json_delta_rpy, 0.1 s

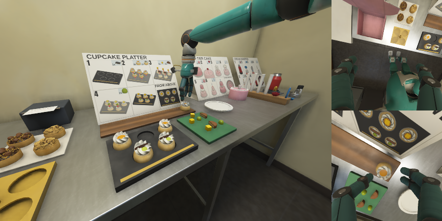R 527 -469 79, 0 1 -100, 39 -92 -1, 60, tips 0 -39 145, 12 38 146, -12 38 147. L 382 215 412, -1 -1 -100, 0 -100 1, 126, tips 0 75 145, 12 -74 147, -12 -74 147. Base. Head -39 24. Camera 179 -59 235, 71 -58 -41, -63 -77 0

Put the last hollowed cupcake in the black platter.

{"right": {"position": {"x": -3.0, "y": 1.1, "z": -2.0}, "rotation": {"roll": 0.0, "pitch": 0.0, "yaw": 3.4}, "grip": 0.46, "thumb": {"thumb_x": 0.0, "thumb_y": 2.3, "thumb_z": 0.0}, "index": {"index_x": 0.0, "index_y": -1.3, "index_z": 0.0}, "middle": {"middle_x": 0.0, "middle_y": -2.1, "middle_z": 0.0}}}
